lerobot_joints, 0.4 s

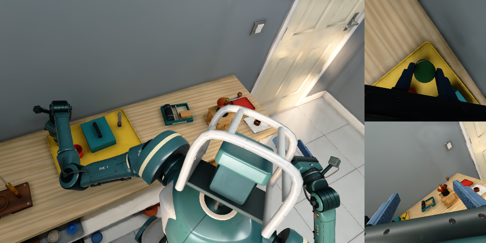R joints 33 31 -17 142 -121 59 32, 399 -46 437, 55 84 -7, 77 -53 -36, 110. L joints -55 33 81 83 -136 83 48, -62 760 111, -14 34 -93, 93 37 -1, 43. Torso joints 451. Base. Camera -256 -33 1129, 51 34 -79, 67 -73 12
{"right_j1.pos": 33.1, "right_j2.pos": 31.5, "right_j3.pos": -16.9, "right_j4.pos": 142.0, "right_j5.pos": -120.8, "right_j6.pos": 59.2, "right_j7.pos": 31.5, "right_grip.pos": 100, "left_j1.pos": -54.8, "left_j2.pos": 33.1, "left_j3.pos": 80.7, "left_j4.pos": 82.9, "left_j5.pos": -136.4, "left_j6.pos": 82.7, "left_j7.pos": 48.2, "left_grip.pos": 39, "t1.pos": 450.9, "forward.pos": 0.0, "left.pos": 0.0, "turn_left.pos": 0.0}

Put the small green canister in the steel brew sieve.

{"right_j1.pos": 33.1, "right_j2.pos": 31.5, "right_j3.pos": -16.8, "right_j4.pos": 142.0, "right_j5.pos": -120.8, "right_j6.pos": 59.2, "right_j7.pos": 31.5, "right_grip.pos": 100, "left_j1.pos": -53.3, "left_j2.pos": 32.5, "left_j3.pos": 78.1, "left_j4.pos": 81.2, "left_j5.pos": -137.5, "left_j6.pos": 80.0, "left_j7.pos": 48.3, "left_grip.pos": 31, "t1.pos": 450.9, "forward.pos": 0.0, "left.pos": 0.0, "turn_left.pos": 0.0}
